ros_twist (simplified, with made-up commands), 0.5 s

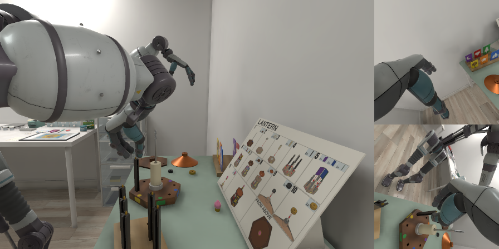R 540 -139 180, 18 41 -89, -89 45 2, 18, tips 21 39 153, 34 77 155, 10 77 155. L 701 502 398, 0 0 -100, -100 0 0, 119, tips 21 14 152, 30 -130 154, 6 -130 154. Base. Camera 657 -726 371, 7 98 -18, 100 -7 2

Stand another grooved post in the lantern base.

right_twist: {linear: {x: -0.001, y: -0.040, z: 0.003}, angular: {x: 0.02, y: 0.00, z: -0.70}}
right_gripper: {position: 0.018}
right_thumb: {thumb_x: 0.000, thumb_y: 0.000, thumb_z: 0.000}
right_index: {index_x: 0.000, index_y: 0.000, index_z: 0.000}
right_middle: {middle_x: 0.000, middle_y: 0.000, middle_z: 0.000}
left_twist: {linear: {x: 0.000, y: 0.000, z: 0.000}, angular: {x: 0.00, y: 0.00, z: 0.00}}
left_gripper: {position: 0.119}
left_thumb: {thumb_x: 0.000, thumb_y: 0.000, thumb_z: 0.000}
left_index: {index_x: 0.000, index_y: 0.000, index_z: 0.000}
left_middle: {middle_x: 0.000, middle_y: 0.000, middle_z: 0.000}
cmd_vel: {linear: {x: 0.000, y: 0.000}, angular: {z: 0.000}}
